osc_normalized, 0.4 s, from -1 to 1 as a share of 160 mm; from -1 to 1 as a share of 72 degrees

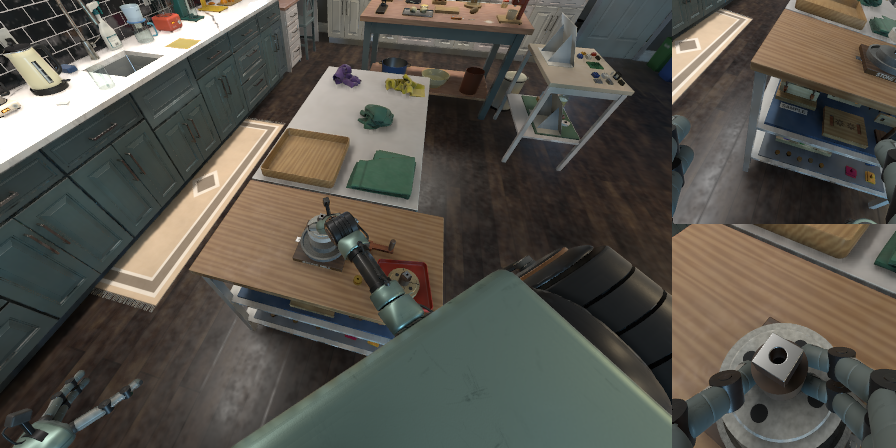R 609 -273 153, 69 -12 -71, -16 -99 1, 27, tips 0 -26 145, 12 19 146, -12 18 146. L 432 367 179, 65 -57 -50, -56 -81 18, 126, tips 0 75 145, 12 -74 147, -12 -74 147. Base. Head -30 52. Camera 119 -36 841, 53 -31 -79, -50 -87 0

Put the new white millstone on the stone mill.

[0.002, 0.001, -0.219, 0.000, 0.000, 0.000, 0.80, 0.000, 0.000, 0.000, 0.000, 0.000, 0.000, 0.000, 0.000, 0.000, 0.000, 0.000, 0.000, 0.000, 0.000, 0.000, -1.00, 0.000, 0.000, 0.000, 0.000, 0.000, 0.000, 0.000, 0.000, 0.000, 0.000, 0.000, 0.000, 0.000, 0.000]
